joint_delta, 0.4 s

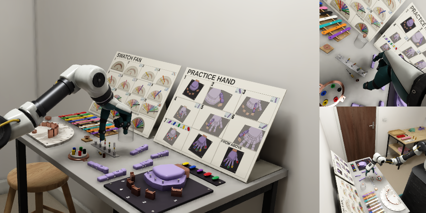R joints 21 29 103 30 -83 3, 529 -366 78, 0 0 -100, 100 7 0, 55, tips 16 -2 124, 15 94 125, 6 44 74, -10 40 66, -21 39 59. Torso joints 320. Base. Camera -200 -1371 509, 65 71 -26, 75 -66 5

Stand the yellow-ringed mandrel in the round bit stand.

R499502498506504502471t500521500i500480500m500500500r500500500l500500500 B500500500
